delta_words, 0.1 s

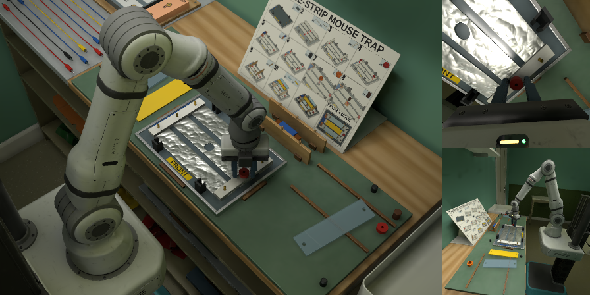R 47 1125 830, 0 100 0, 100 0 1, 33. Base. Camera 1181, -1 78 63, 100 1 0

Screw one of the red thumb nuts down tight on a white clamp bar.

R right 0 ccw 28 B500500500
